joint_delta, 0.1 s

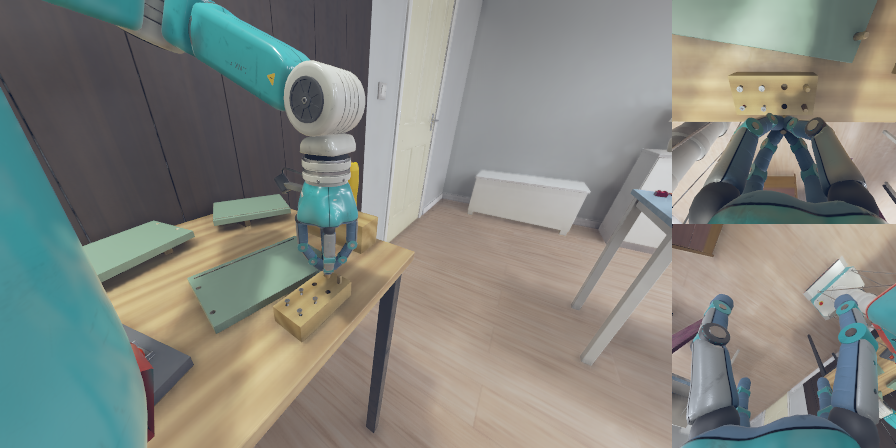R joints 9 147 4 83 -33 105 92, 305 -457 530, 0 0 -100, 0 100 0, 126, tips 0 -73 123, 72 0 123, 0 72 123, -72 0 123. L joints 79 73 -96 132 -102 66 128, 329 278 89, -1 1 -100, 61 79 0, 2, tips 0 7 123, 7 0 123, 0 -9 123, -8 0 123. Torso joints 445. Base. Head 46 26. Camera 141 66 290, 63 65 -43, 72 -70 0

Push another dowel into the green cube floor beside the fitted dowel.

R501500500500500500500500i500500500r500500500 L499515502494509498494498t500489493i483500489m500519488r517500489 B500500500 E500500
